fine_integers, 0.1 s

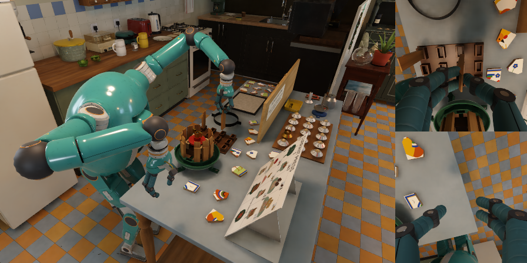R 375 -356 185, 0 0 -100, -52 -86 0, 45, tips 0 -32 145, 12 31 147, -12 31 147. L 494 236 173, 1 0 -100, 92 -39 1, 1, tips 0 9 145, 12 -8 146, -12 -8 146. Base. Camera 622 -883 803, -19 80 -57, 97 24 1
37526,-35560,18476,30260,-8407,78,4530,0,-3166,14537,1152,3066,14684,-1152,3083,14693,49421,23599,17327,26144,17367,96,61,0,933,14456,1151,-842,14599,-1152,-833,14592,0,0,0

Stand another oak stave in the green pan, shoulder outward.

37536,-35585,18484,30264,-8407,85,4509,0,-3098,14494,1151,3056,14690,-1152,3073,14700,48099,19868,21427,28631,13256,106,0,0,-1365,13126,1152,831,13748,-1152,945,13741,-7,-20,0
